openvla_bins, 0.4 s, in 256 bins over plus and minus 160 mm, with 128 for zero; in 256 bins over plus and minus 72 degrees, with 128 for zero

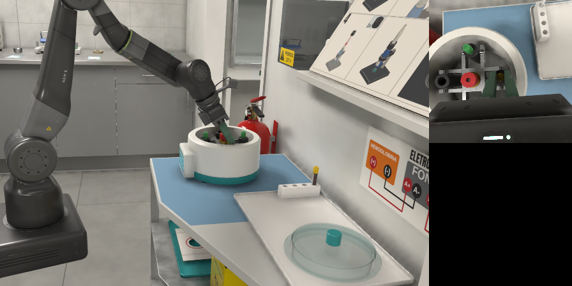R 44 -14 1278, 46 80 39, 23 32 -92, 14. Base. Camera 532, 5 -95 -32

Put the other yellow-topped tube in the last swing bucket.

129 124 126 128 128 128 56 128 128 128
